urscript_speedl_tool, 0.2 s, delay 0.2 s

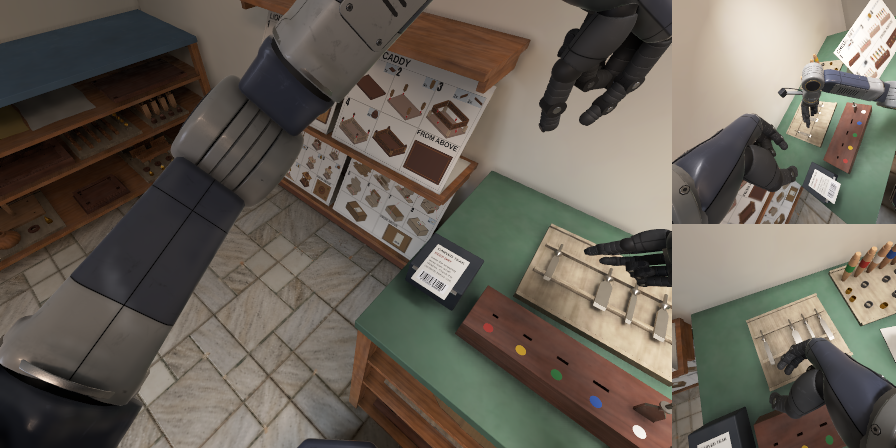R 455 452 318, -50 76 41, 86 49 15, 36, tips 15 21 124, 24 73 125, 7 72 125, -10 41 66, -21 39 60. L 233 171 287, 0 100 0, -97 0 -22, 16, tips 15 -25 125, 15 -69 126, 6 -43 74, -10 -40 66, -21 -39 60. Base. Camera 649, 0 76 65, 100 0 0

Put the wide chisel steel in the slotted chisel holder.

speedl(in_tool([0.006, 0.153, 0.063, -0.66, -0.24, 0.66]), a=5) # right
rq_move(159) # right
set_thumb([0.000, 0.000, 0.000]) # right
set_index([0.000, 0.000, 0.000]) # right
set_middle([0.000, 0.000, 0.000]) # right
set_ring([0.000, 0.000, 0.000]) # right
set_little([0.000, 0.000, 0.000]) # right
speedl(in_tool([0.000, 0.000, 0.000, 0.00, 0.00, 0.00]), a=5) # left
rq_move(212) # left
set_thumb([0.000, 0.000, 0.000]) # left
set_index([0.000, 0.000, 0.000]) # left
set_middle([0.000, 0.000, 0.000]) # left
set_ring([0.000, 0.000, 0.000]) # left
set_little([0.000, 0.000, 0.000]) # left
set_base([0.000, 0.000, 0.00])
